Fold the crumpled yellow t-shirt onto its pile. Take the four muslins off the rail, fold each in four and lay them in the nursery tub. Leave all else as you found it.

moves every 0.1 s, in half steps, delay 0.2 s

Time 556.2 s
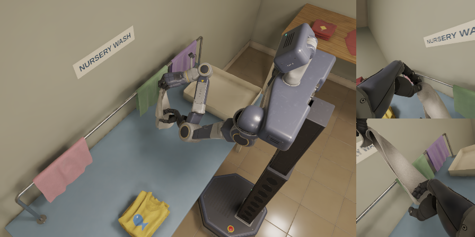C552 R481785474406531516517500599030t515524624i524569625m506570625r490540566l478539560e601762443 L481731483445581518581547536000t515465625i524451625m508451626r490457556l478458551e518751425

hold
hold
hold
hold
hold
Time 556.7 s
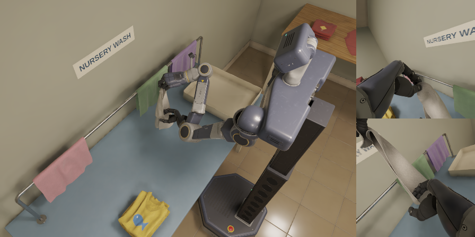C552 R481785474406531516517500599030t515524624i524569625m506570625r490540566l478539560e601762443 L481731482445581518581547536000t515465625i524451625m508451626r490457556l478458551e518751425

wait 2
R502498502t500504500i500496500m500496500
R501498504
R501498506t500504500i500496500m500496500
R501498506t500504500i500496500m500496500
R501500506i500496500m500496500
R501500504t500503500i500496500m500495500
R501498504t500503500i500495500m500495500
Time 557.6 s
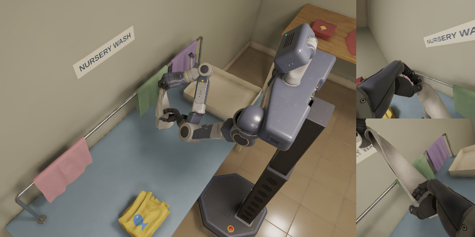C552 R481785476406531516517500599018t515530624i524563625m506563625r490540566l478539560e600762443 L481731482445581518581547536000t515465625i524451625m508451626r490457556l478458551e518751425

R501498504t500503500i500495500m500495500
R501498506t500504500i500495500m500495500
R501498506t500504500i500495500m500495500
Rt500504500i500495500m500495500
Rt500504500i500495500m500495500
